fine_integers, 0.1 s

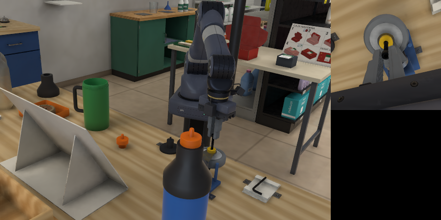R 620 172 955, 0 0 -100, 48 88 0, 12. Base. Camera 1564 264 1438, -88 -24 -40, -28 96 5
62013,17215,95507,-7714,-30407,-33,1190,0,0,0

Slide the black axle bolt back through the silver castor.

62015,17271,95310,-7711,-30405,-31,0,-6,-18,-1
